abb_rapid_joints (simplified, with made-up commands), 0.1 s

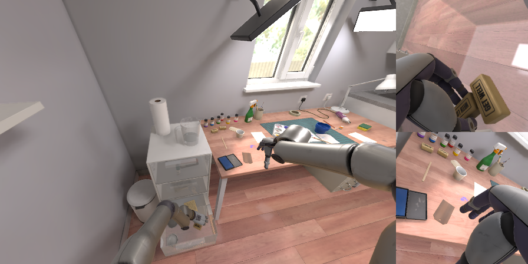R joints -13 28 106 -63 23 54, 605 -174 957, 0 0 -100, 99 10 0, 106, tips 16 -12 136, 28 115 137, 6 116 138, -18 116 134. L joints 25 117 56 -86 -20 -37, 484 125 258, 34 6 -94, 1 100 6, 30, tips 17 -27 137, 24 -73 138, 5 -74 138, -14 -74 134. Camera 54 23 1460, 78 22 -59, 27 -96 0
T_ROB_R: MoveAbsJ [-12.7,28.5,105.7,-62.5,22.7,54.4], v10, fine, tool0;
T_ROB_R: g_MoveTo 105.6;
T_ROB_R: Set_thumb [16.4,-12.1,135.7];
T_ROB_R: Set_index [28.4,114.7,137.3];
T_ROB_R: Set_middle [5.5,115.7,137.9];
T_ROB_R: Set_ring [-17.6,115.8,133.9];
T_ROB_L: MoveAbsJ [24.6,117.1,55.7,-86.5,-20.0,-37.3], v10, fine, tool0;
T_ROB_L: g_MoveTo 29.7;
T_ROB_L: Set_thumb [16.8,-27.5,136.9];
T_ROB_L: Set_index [24.5,-73.5,137.9];
T_ROB_L: Set_middle [5.5,-73.8,137.7];
T_ROB_L: Set_ring [-13.9,-74.1,133.6];

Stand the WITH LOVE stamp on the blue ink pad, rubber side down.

T_ROB_L: g_MoveTo 21.1;
T_ROB_L: Set_thumb [16.8,-32.5,136.9];
T_ROB_L: Set_index [24.5,-68.5,137.9];
T_ROB_L: Set_middle [5.5,-68.8,137.7];
T_ROB_L: Set_ring [-13.8,-69.1,133.6];
